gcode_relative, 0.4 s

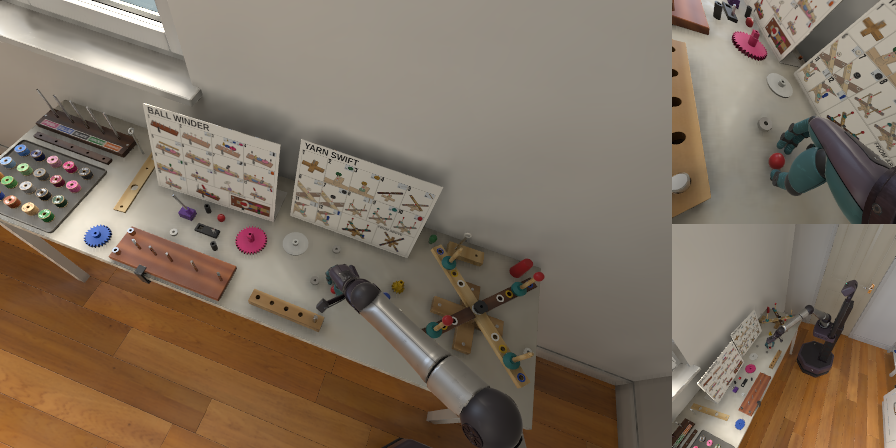R 511 564 25, 0 0 -100, 75 66 0, 31, tips 15 24 125, 24 70 125, 6 70 126, -10 40 66, -21 39 59. Base. Camera 119 525 1058, 50 10 -86, 35 -93 10

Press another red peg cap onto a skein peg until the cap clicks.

G91 G1 X-0.4 Y-0.7 Z-3.0 A0.0 B0.0 C0.0 S19.3
M100 (thumb) 0.0 5.8 -1.0
M100 (index) 0.0 -5.5 0.3
M100 (middle) 0.0 -5.4 -1.0
